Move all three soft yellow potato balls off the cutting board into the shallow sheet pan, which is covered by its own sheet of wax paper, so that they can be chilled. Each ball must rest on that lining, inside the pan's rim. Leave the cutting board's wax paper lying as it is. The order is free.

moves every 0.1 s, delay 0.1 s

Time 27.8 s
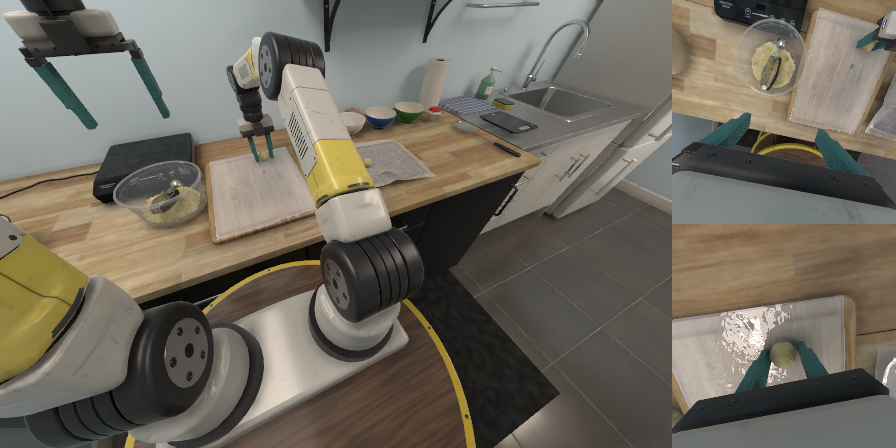C547 R433616443500600500588500548046e482528372 L403544358500600500591500541110e426480273

R501500499500500500496
hold
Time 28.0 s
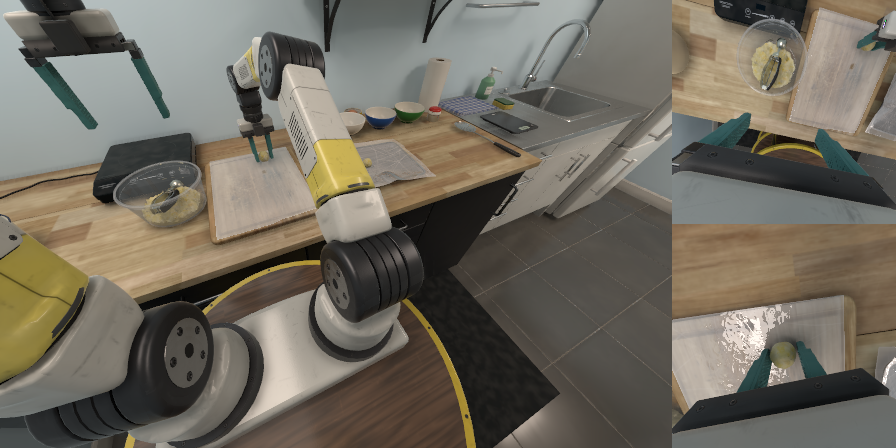C547 R433616443500600500588500548043e482528372 L403544358500600500591500541110e426480273

R500500499500500500497
hold
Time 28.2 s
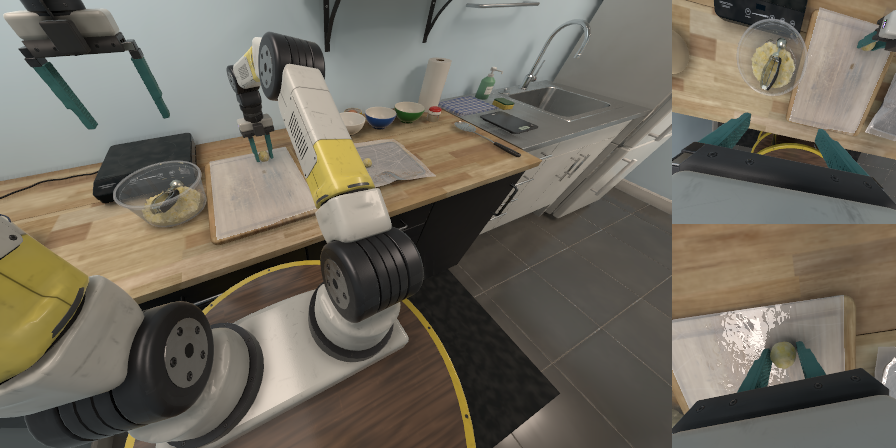C547 R433616443500600500588500548042e482528372 L403544358500600500591500541110e426480273

R501501499500500500497
hold
